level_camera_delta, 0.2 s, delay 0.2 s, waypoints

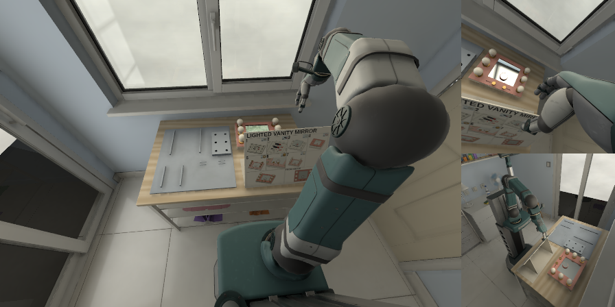R 281 380 544, -7 97 -25, 26 26 93, 60, tips 15 9 125, 24 84 125, 6 85 125. Base. Head -5 52. Camera 1528, 0 79 62, 100 0 0

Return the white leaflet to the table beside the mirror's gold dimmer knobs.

done
